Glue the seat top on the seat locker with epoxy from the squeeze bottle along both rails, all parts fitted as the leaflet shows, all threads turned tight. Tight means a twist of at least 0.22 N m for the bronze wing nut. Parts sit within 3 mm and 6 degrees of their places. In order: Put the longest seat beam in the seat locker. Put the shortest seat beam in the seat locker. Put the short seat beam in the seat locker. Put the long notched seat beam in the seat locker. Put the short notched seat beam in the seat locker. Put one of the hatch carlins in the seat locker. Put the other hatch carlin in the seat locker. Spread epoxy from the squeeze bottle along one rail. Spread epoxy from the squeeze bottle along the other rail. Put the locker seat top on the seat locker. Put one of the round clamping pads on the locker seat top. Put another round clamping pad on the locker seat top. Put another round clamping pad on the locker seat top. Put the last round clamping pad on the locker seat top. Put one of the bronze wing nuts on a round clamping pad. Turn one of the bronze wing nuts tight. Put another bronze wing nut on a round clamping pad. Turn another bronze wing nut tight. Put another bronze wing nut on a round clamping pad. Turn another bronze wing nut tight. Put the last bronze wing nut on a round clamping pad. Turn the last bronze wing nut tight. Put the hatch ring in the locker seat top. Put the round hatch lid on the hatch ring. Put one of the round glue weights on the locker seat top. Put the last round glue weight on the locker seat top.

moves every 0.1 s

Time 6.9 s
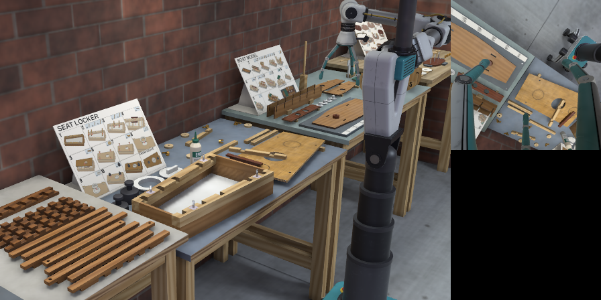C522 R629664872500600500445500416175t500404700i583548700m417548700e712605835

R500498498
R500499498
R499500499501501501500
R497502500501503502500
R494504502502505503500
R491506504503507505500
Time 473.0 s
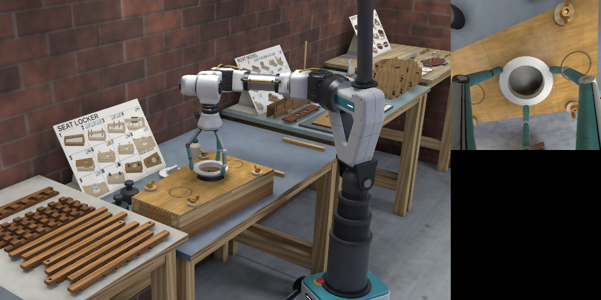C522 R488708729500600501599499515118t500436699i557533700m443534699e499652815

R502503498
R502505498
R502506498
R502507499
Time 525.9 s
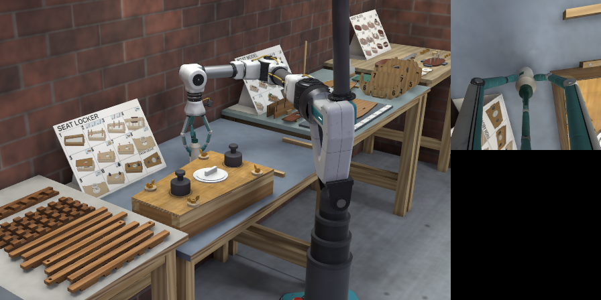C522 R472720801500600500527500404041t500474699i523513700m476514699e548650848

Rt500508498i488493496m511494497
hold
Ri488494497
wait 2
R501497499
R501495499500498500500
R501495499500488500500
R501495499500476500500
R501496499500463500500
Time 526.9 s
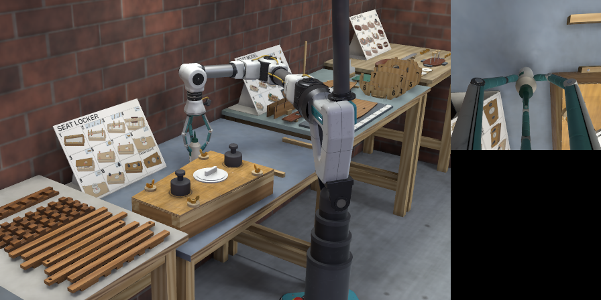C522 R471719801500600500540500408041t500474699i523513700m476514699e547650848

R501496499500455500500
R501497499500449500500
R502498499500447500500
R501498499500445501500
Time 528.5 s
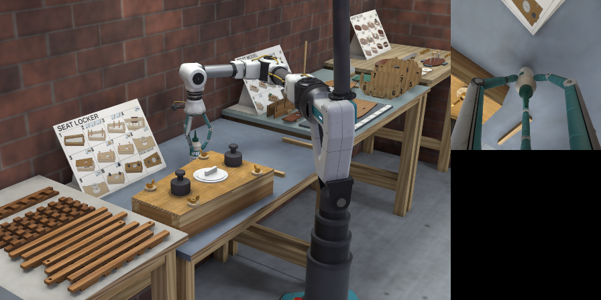C522 R471719801500600500530500595041t500474699i523513700m476514699e547650848

R501498499500445500500
R501498499500453500500
R501497499500462500500
R501497499500474500500
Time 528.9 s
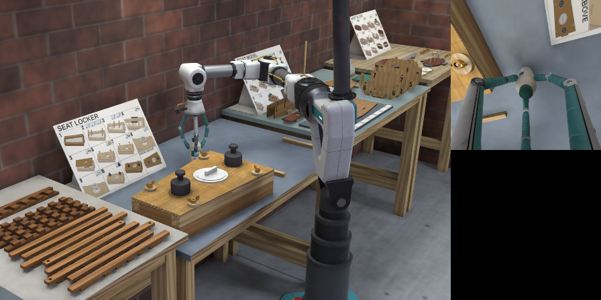C522 R471719801500600500481500598041t500474699i523513700m476514699e547650847

hold
hold
hold
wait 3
R502500499
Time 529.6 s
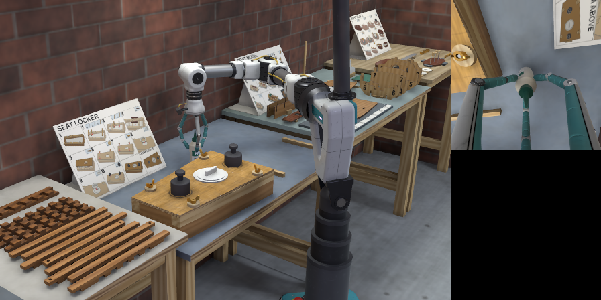C522 R471719801500600500473500596041t500474699i523513700m476514699e547650847

R502502499
R502503499
R501503499
hold
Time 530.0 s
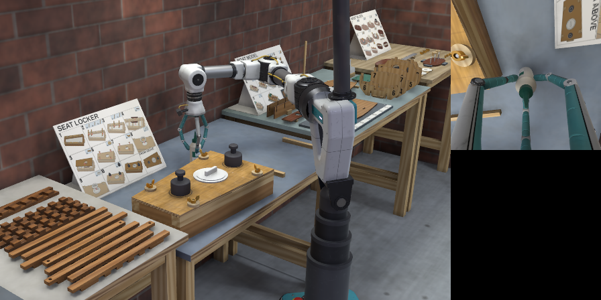C522 R472720801501600500473500596041t500474699i523513700m476514699e547650847

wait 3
R501500499t500505499i491496498m509496498
Rt500502499i497499499m503499499
Rt500499500i501500500m499500500
Rt500499500i501501500m499501500
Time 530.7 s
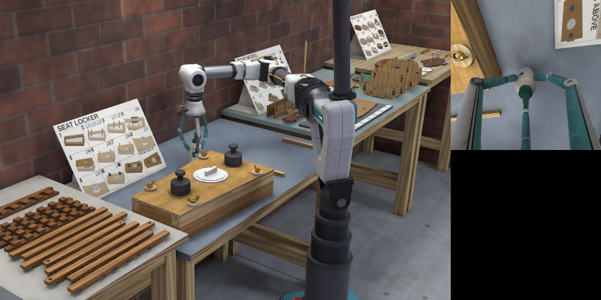C522 R472720801500600500473500596043t500472699i523514699m474514699e547650847

Rt500498500i502501500m499501500
Rt500498500i502501500m498501500
Rt500495500i506503500m496503500
Rt500490500i509505500m492505500
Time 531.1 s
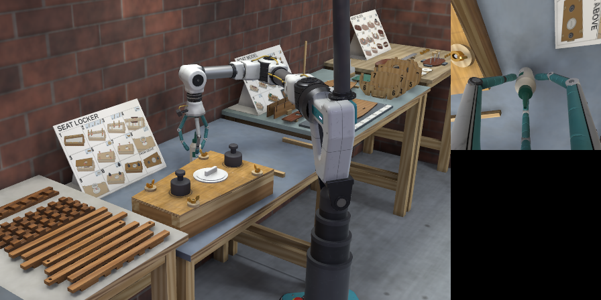C522 R472720801501600500473500596052t500468699i528516700m471517699e547650847

R501498499m494504500
hold
Rt500499501
hold
R501498499
hold
R501497499
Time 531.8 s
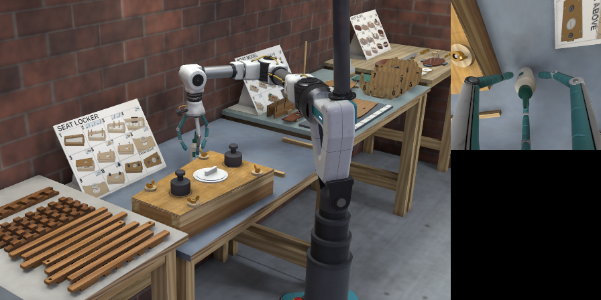C522 R472720801500600500473500596065t500461700i533519699m466520699e547650847

R501493499
R501488499
R501477499
R501467499
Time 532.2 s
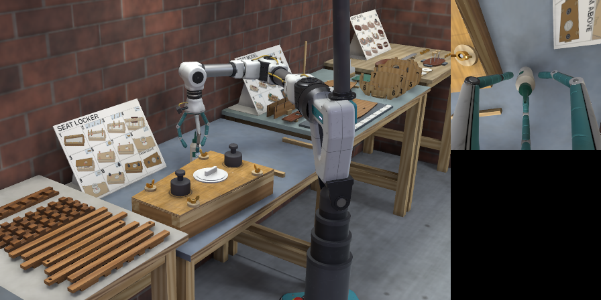C522 R472716801500600500473500596065t500461700i533519699m466520699e547650847

R501458499
R501454499
R502453499
R502454499
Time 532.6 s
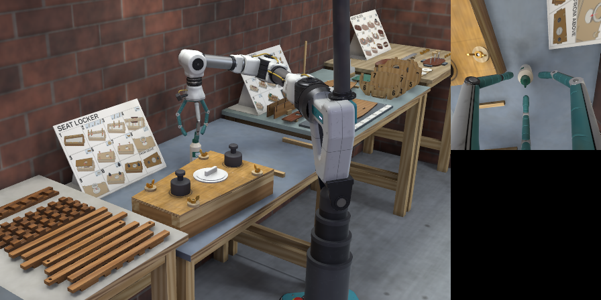C522 R471703801500600500473500596065t500461700i533519699m466520699e546648847

R502456499
R501459499
R501463499
R501470499
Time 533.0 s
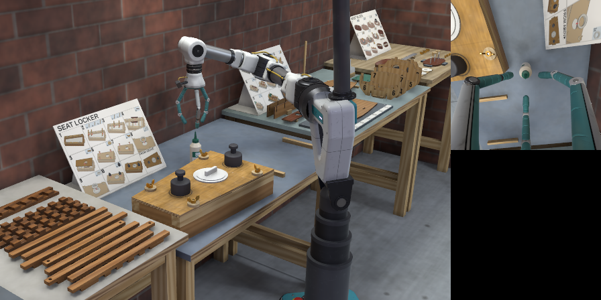C522 R471691801500600500473500596065t500461700i533519699m466520699e543647846

R501479499
hold
hold
hold
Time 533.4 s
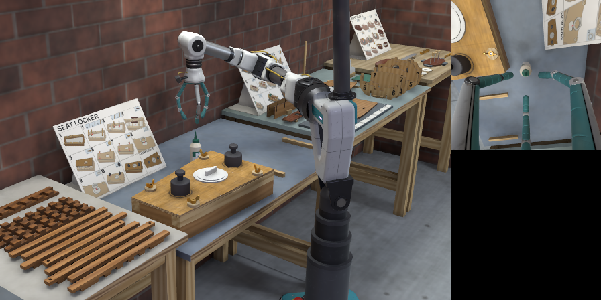C522 R471687801500600500473500596065t500461700i533519699m466520699e541646845

hold
hold
hold
hold
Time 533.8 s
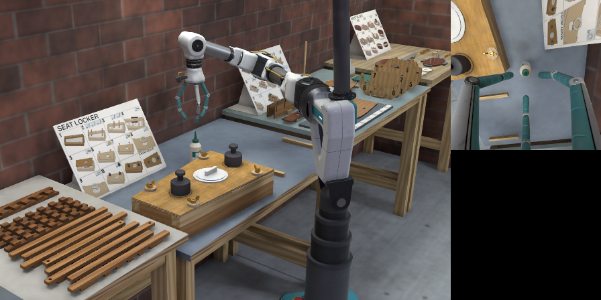C522 R471687801500600500473500596065t500461700i533519699m466520699e541646845

hold
hold
